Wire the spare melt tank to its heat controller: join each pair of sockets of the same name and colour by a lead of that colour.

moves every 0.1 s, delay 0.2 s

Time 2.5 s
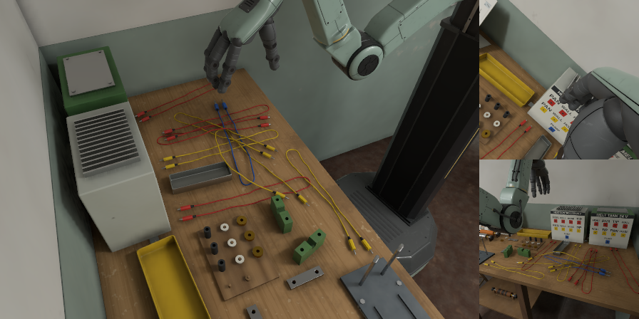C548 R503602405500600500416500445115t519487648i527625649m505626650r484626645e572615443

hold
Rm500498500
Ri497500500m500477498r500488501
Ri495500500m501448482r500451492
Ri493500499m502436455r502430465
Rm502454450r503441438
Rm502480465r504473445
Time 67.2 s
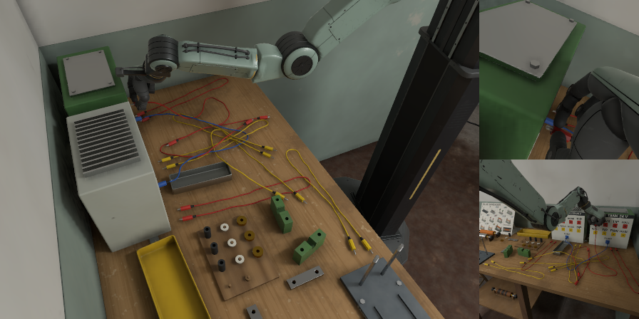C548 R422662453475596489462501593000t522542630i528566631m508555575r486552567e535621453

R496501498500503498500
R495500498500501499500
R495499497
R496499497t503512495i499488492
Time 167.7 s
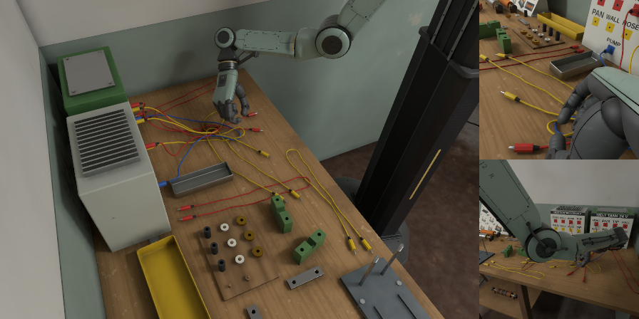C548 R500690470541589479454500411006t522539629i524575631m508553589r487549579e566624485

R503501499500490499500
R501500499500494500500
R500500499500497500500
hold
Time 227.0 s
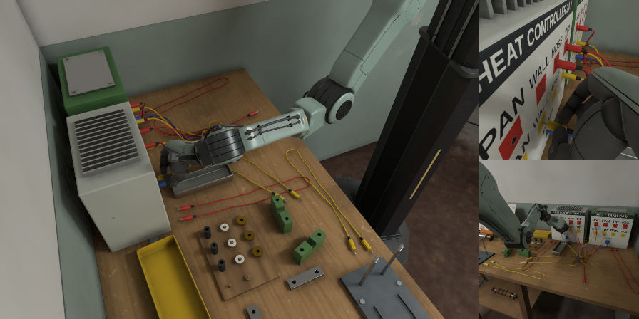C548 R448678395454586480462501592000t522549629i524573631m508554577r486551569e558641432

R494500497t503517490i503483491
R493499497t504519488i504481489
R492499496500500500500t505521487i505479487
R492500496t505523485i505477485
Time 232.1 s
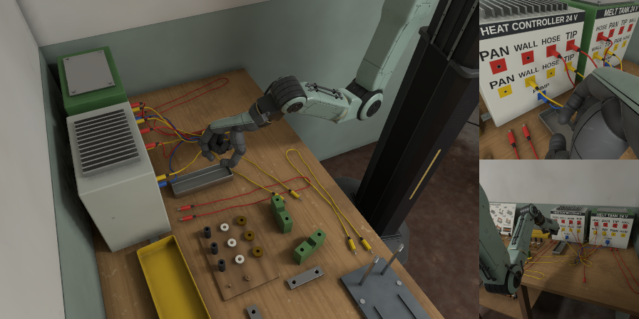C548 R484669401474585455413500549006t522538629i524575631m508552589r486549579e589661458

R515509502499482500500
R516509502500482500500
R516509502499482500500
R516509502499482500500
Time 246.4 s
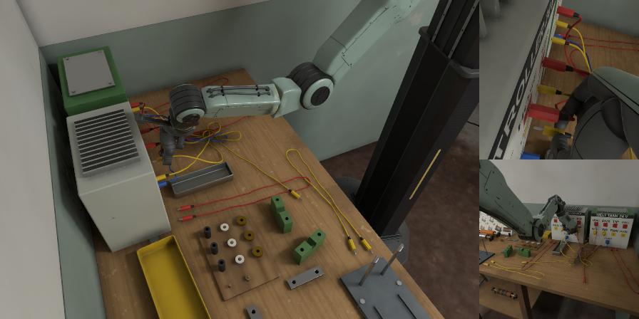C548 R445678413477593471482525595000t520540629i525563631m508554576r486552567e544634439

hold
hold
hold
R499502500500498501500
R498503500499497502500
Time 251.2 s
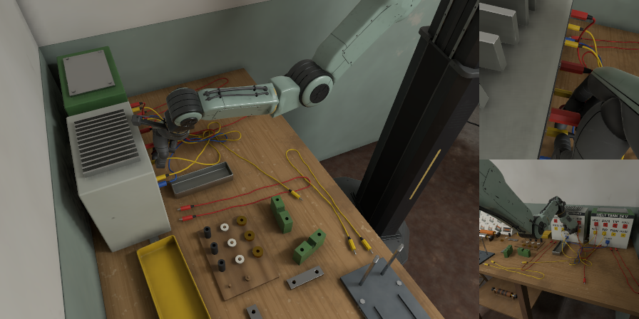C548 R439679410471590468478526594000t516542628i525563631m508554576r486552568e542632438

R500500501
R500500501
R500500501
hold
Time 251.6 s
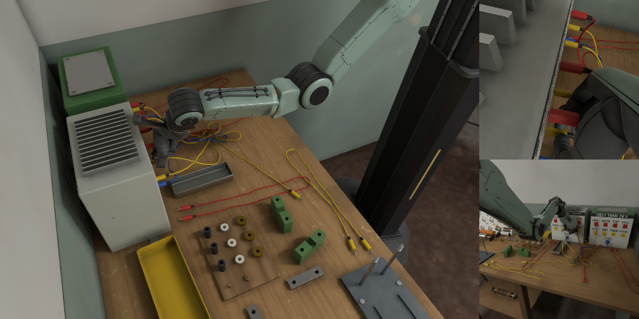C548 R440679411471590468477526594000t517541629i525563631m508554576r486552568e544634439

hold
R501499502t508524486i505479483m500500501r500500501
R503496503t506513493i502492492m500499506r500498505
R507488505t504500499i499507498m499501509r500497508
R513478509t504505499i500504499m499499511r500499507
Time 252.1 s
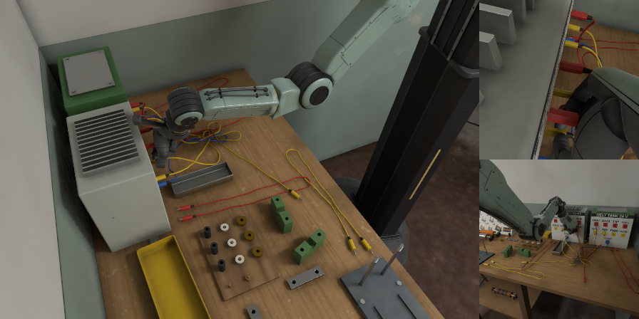C548 R440679411471590468477526594000t518541629i525563631m508554576r486551568e544634439

R521469518t502502499i499506499m500499508r500499507
R525467526t501496500i499509500m500499505
R521471535500499500500i499510500
R514477541501497501500t500495500r500500501
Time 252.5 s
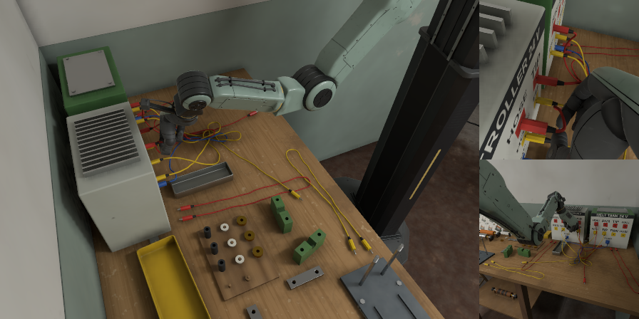C548 R447669416471590467477526594000t522544628i524570630m508553588r486549578e547638441

R503486547503496502500i500501500
R492493551503495503500i500498500
R485497551503494504500i500497500
R483500550504494504500
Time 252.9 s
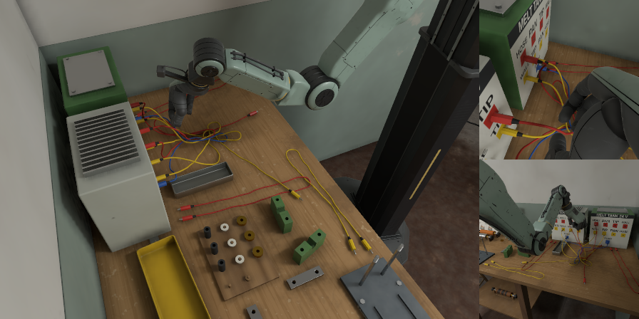C548 R451660435470590468472524593008t522538628i524577630m508553589r486549579e552644449

R482500550504495505500
R482500550503495505500
R483500550503494505500
R482500551504494505500
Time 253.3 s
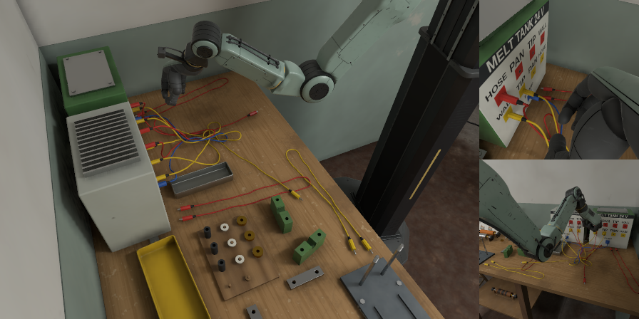C548 R443660458467589469462517591007t522537628i524575630m508553589r486549579e552646460

R482501551504495505500
R482504549503495505500
R482514544503494505500
R483526538503495505500
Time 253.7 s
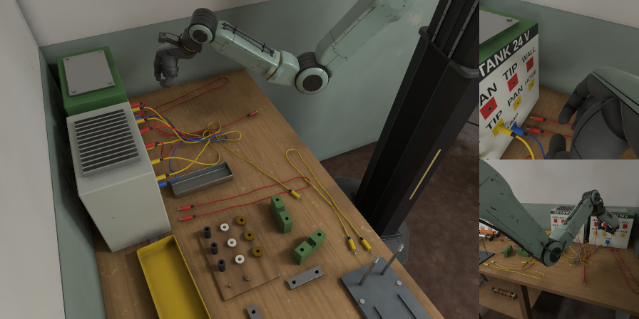C548 R434660480464589471453510587007t522537628i524575630m508553589r486549579e551646470

R485539526503496505500
R488547514502497504500
R491547507501498503500
R493541505501498503500
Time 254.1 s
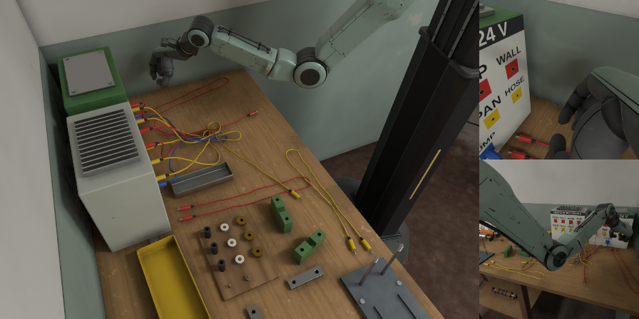C548 R427673495461588471445503584007t522537628i524575630m508553589r486549579e551646477

R495530503
R497519501501499502500
R498509500
hold
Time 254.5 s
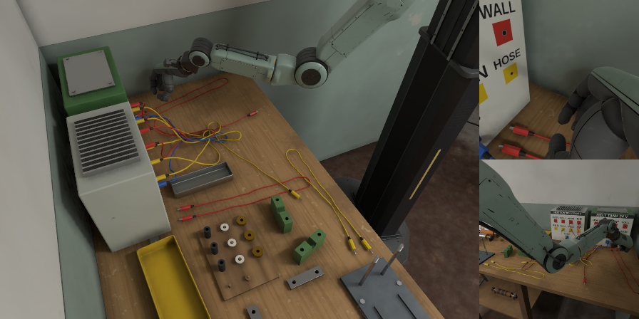C548 R424690497459587471442500582007t522537628i524575630m508553589r486549579e553647479

hold
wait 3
R500499500
Re499507500
Re498513500
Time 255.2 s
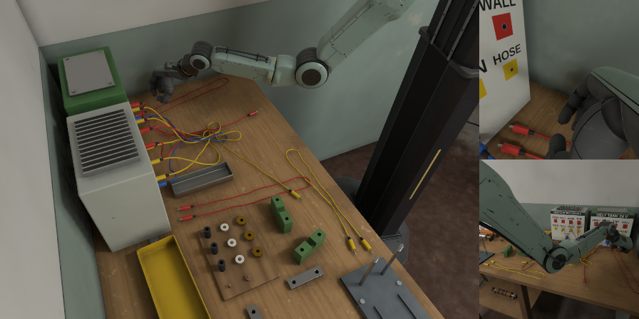C548 R424690497459586471442500582007t522537628i524575630m508553589r486549579e553647479

Re498515500
Re498514500
Re498514500
R500500499e498511500
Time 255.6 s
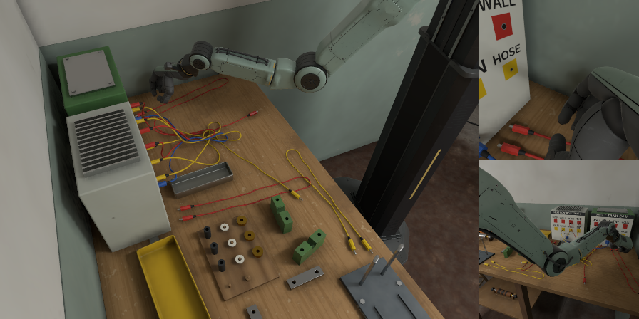C548 R424690497459587471442500582007t522537628i524575630m508553589r486549579e552653479

Re498506500
R500500500
hold
hold
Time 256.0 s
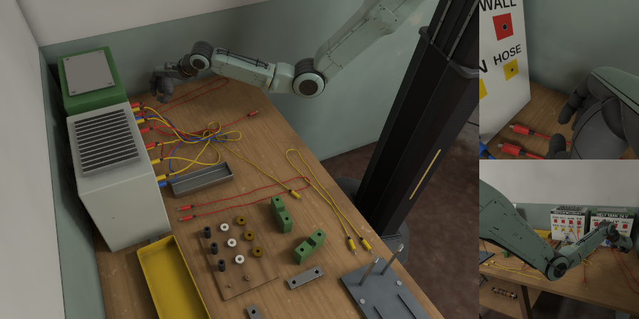C548 R424690497459586471442500582007t522537628i524575630m508553589r486549579e552656479

hold
R493504497501500498500
R485507493501500497500
R477509490502500496500
R472511488504500495500
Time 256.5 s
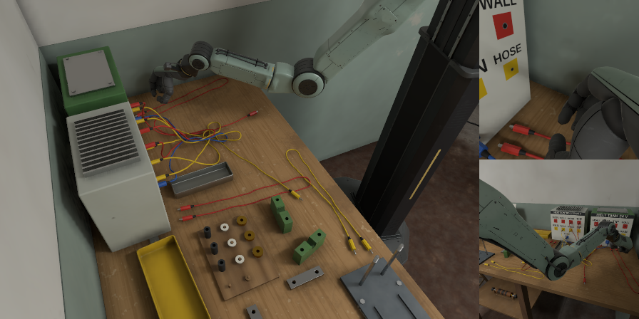C548 R423691497460587472442500582007t522537628i524575630m508553589r486549579e551655479

R474513489504500496500
R481516492502500497500
R489515496501501498500
R495511500
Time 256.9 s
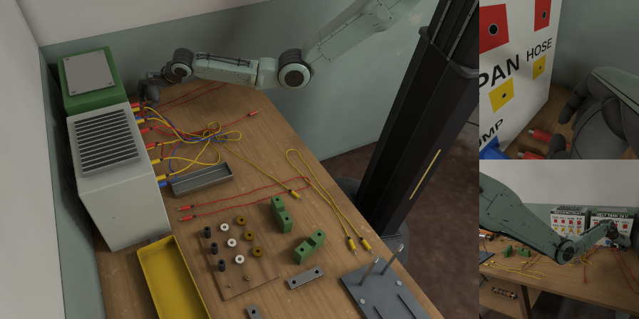C548 R412696492466591475442500582007t522537628i524575630m508553589r486549579e538645477

R497507503
R497504506
R496503508
R496504509
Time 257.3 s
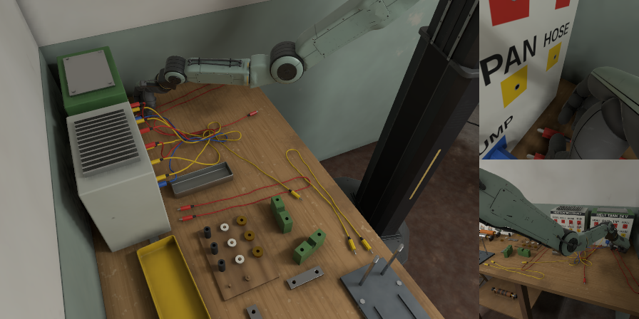C548 R408702492467592476443501582007t522537628i524575630m508553589r486549579e533640476

R496505508t499501501
R497507507
R499508504
Rt498500500
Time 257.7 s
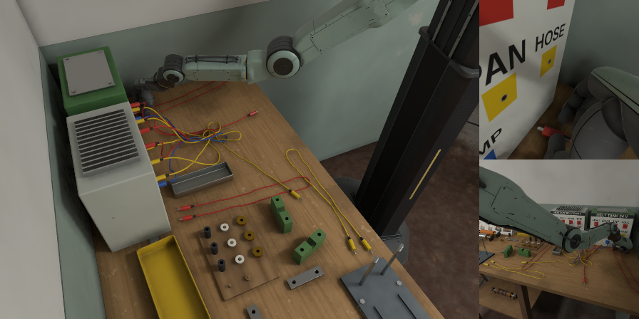C548 R406702495467591476443501582007t523537628i524575630m508553589r486549579e530637478

hold
hold
hold
Rt499498501
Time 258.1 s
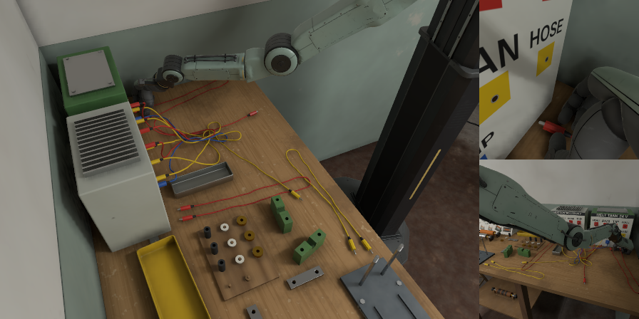C548 R406704496467591476443501582006t523539628i524575630m508553589r486549579e529635479

Rt499502500i500497500
Rt500503500i501495500
hold
Rt500503500i501495500
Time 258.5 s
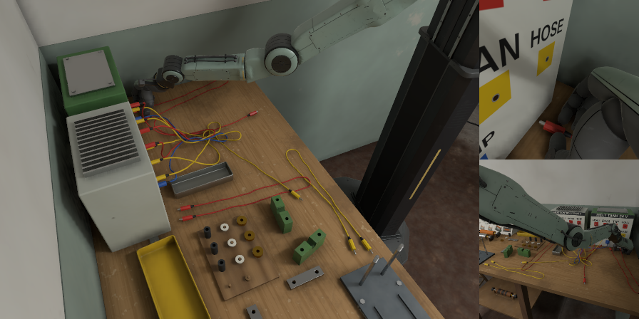C548 R406704496467591476443501582005t522539628i524574630m508553589r486549579e529636479

Ri500495500
Rt500499500i500499499
Rt500503498i500497497m500500497r500500497
Rt500506497i501494496m500500496
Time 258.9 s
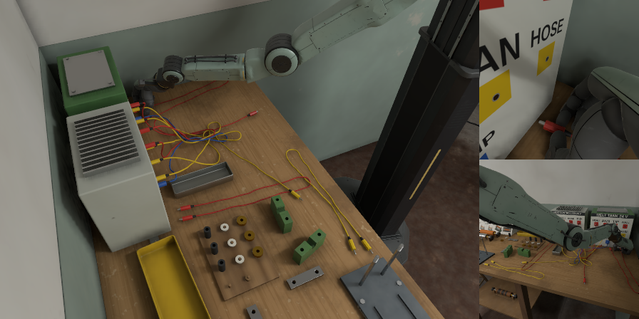C548 R406704496467591476443501582000t523541628i524569631m508553589r486549579e529636479

Rt500507497r500500496
Rt500508497i501493497m500500496r500500497
Rm500500496r500500497
Rm500500496r500500497
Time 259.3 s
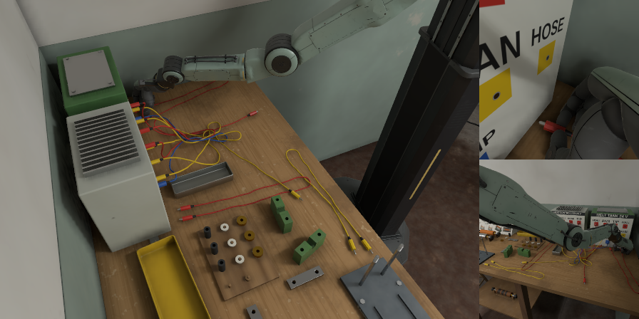C548 R406704496467591476443501582000t523542627i525568629m508553586r486549576e529636479

Ri501493497m500500496r500501497
R500498500t501512495i502488494m500500496r500501497
R501491501t502516492i503484491r500501497
R503480502500502500500t502512495i502488494m500500497r500501497
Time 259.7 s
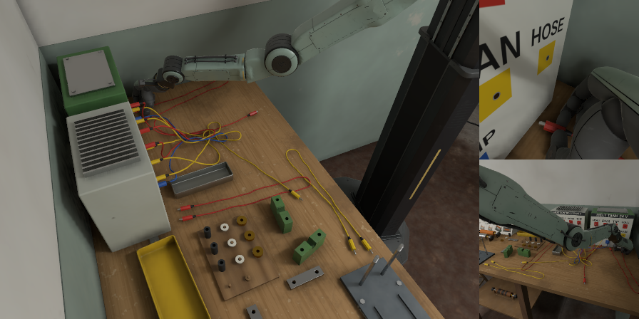C548 R406704496467591476443501582000t522543627i525568630m508553580r486549572e529636479

R508470503500504500500t502508497i502492496m500501497r500501497
R511464504501505500500i501493496r500501498
R511462504501505499500t502510495i502491495r500501499
R511461504500506499500t502512494i502489494
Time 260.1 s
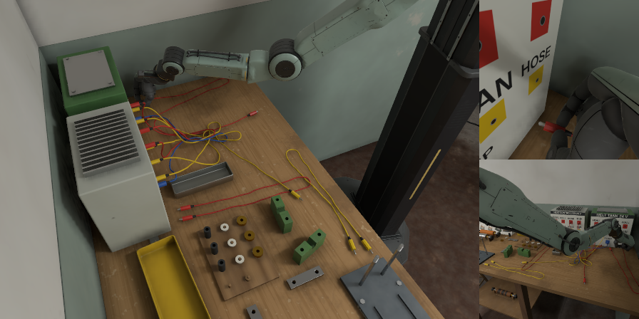C548 R408694497466591478446501584000t522543628i525568630m508554576r486551568e532639478

R511461505500506499500t502513493i502487493
R509461504500506499500t502515492i502486491
R505460503500507499500t503517491i503484490
R497465499500508499500
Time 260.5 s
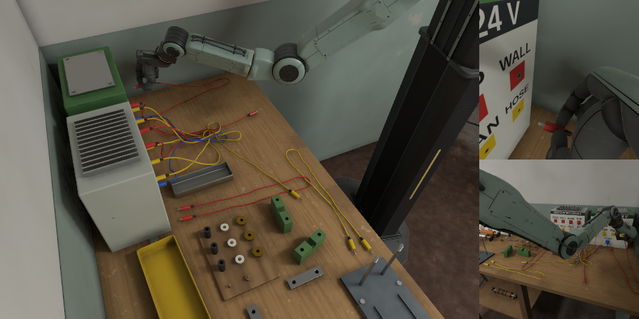C548 R413677499465592482454500589000t522543628i525568630m508554576r486551567e535642477

R486475494501508499500t503518490i500483490
R481484492501507499500t503517492i503485492
R484492493500504499500t502512494i502489494m500500499r500501499
R491496497500502500500t502509496i501491496
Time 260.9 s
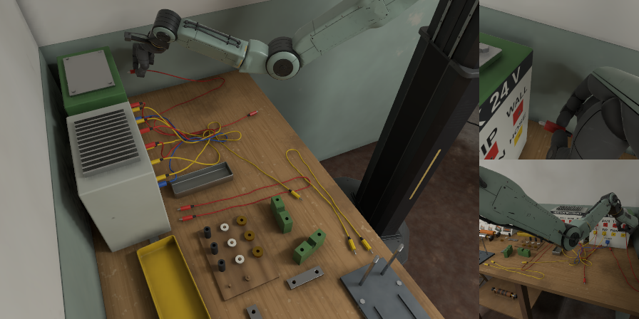C548 R410664498464592486465500594000t522543628i525567630m508554576r486551567e530636475

R497498499t502508496i501492496
hold
hold
hold
